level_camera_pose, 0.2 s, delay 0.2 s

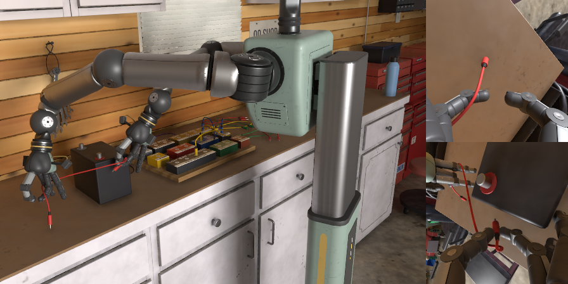R -307 514 1272, -55 79 -28, 30 50 81, 5, tips 0 -13 144, 23 85 141, 0 10 147, -23 85 143. L -526 568 1113, -9 92 -38, -22 -39 -90, 20, tips 0 20 129, 23 -103 129, 0 -18 131, -23 -109 123. Base. Camera 658, -1 33 94, 100 2 0
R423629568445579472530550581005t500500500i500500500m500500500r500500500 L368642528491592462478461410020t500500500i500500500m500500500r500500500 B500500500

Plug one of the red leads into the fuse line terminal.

R423629568445578472530550581000t500524487i500494503m500465477r500504497 L368642528491592462478461410032t500507500m500491498r500506506
